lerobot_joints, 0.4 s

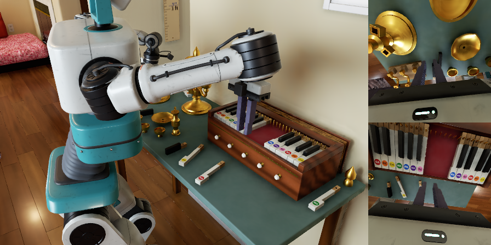R joints 108 24 -110 95 -73 80 47, 455 -99 152, -4 -3 -100, 32 -95 2, 22. L joints 99 99 -112 129 -96 91 -138, 237 426 70, -19 3 -98, 20 -98 -7, 24. Torso joints 326. Base. Camera 27 -876 658, 25 84 -48, 96 -29 -2
{"right_j1.pos": 107.9, "right_j2.pos": 24.0, "right_j3.pos": -109.9, "right_j4.pos": 94.5, "right_j5.pos": -72.9, "right_j6.pos": 79.6, "right_j7.pos": 47.2, "right_grip.pos": 18, "left_j1.pos": 98.7, "left_j2.pos": 98.9, "left_j3.pos": -112.3, "left_j4.pos": 128.5, "left_j5.pos": -95.9, "left_j6.pos": 90.5, "left_j7.pos": -137.6, "left_grip.pos": 19, "t1.pos": 326.0, "forward.pos": 0.0, "left.pos": 0.0, "turn_left.pos": 0.0}

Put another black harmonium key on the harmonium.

{"right_j1.pos": 106.6, "right_j2.pos": 15.5, "right_j3.pos": -108.6, "right_j4.pos": 105.7, "right_j5.pos": -74.2, "right_j6.pos": 74.9, "right_j7.pos": 64.7, "right_grip.pos": 18, "left_j1.pos": 98.8, "left_j2.pos": 98.9, "left_j3.pos": -112.3, "left_j4.pos": 128.5, "left_j5.pos": -95.9, "left_j6.pos": 90.5, "left_j7.pos": -137.6, "left_grip.pos": 19, "t1.pos": 326.1, "forward.pos": 0.0, "left.pos": 0.0, "turn_left.pos": 0.0}
